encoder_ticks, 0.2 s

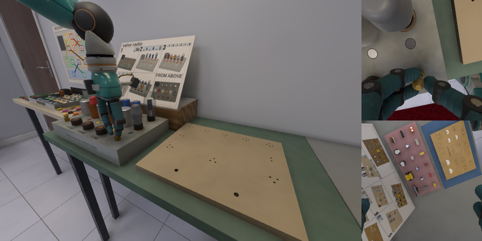R joints -26 111 70 116 -58 106 132, 297 -365 334, 0 1 -100, 0 100 1, 126, tips 0 -75 146, 12 74 147, -12 74 147. L joints 79 120 -94 137 -92 58 -53, 251 426 73, 1 0 -100, 5 -100 0, 2, tips 0 10 145, 12 -9 146, -12 -10 146. Torso joints 466. Base. Head 49 23. Camera 169 70 235, 61 69 -39, 75 -66 0
1748,3310,2843,3366,1387,3248,3551,126,0,-75,146,12,74,147,-12,74,147,2944,3413,981,3607,1002,2707,1445,2,0,10,145,12,-9,146,-12,-10,146,466,0,0,2048,2602,2309

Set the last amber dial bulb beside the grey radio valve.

1749,3309,2843,3366,1387,3249,3551,126,0,-75,146,12,74,147,-12,74,147,2950,3418,974,3612,1001,2707,1126,0,0,0,141,12,-1,143,-12,0,142,466,0,0,2048,2602,2309
